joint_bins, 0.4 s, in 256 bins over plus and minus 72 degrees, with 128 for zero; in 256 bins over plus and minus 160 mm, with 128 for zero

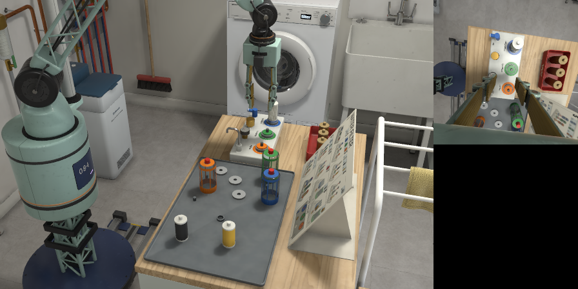R joints -23 35 102 1 42 -67, 736 303 196, 1 2 -100, 100 -1 1, 58. Torso joints 148. Base. Camera 1035 -1215 1035, -25 79 -55, 96 29 -2

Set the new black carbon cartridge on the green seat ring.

139 123 140 128 121 117 85 128 128 128 128
